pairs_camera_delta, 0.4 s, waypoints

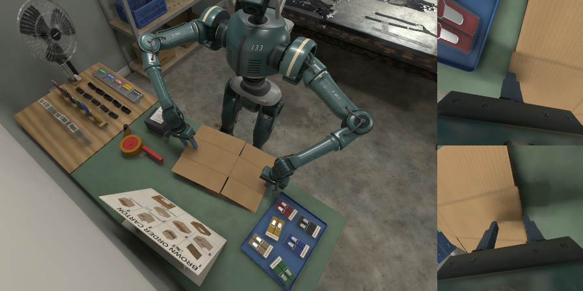R -139 -2 1070, 31 61 73, -83 -20 52, 53. L 225 180 997, -11 46 88, -88 -45 12, 0. Base. Camera 1830, -3 -52 -85

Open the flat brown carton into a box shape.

R: position x=+10 y=-2 z=-13 rotation rx=-1.1 ry=+1.9 rz=-1.2 grip=-3 | L: position x=-6 y=+0 z=+10 rotation rx=+0.9 ry=-0.7 rz=+0.8 | base forward=+0 left=+0 turn_left=+0.1
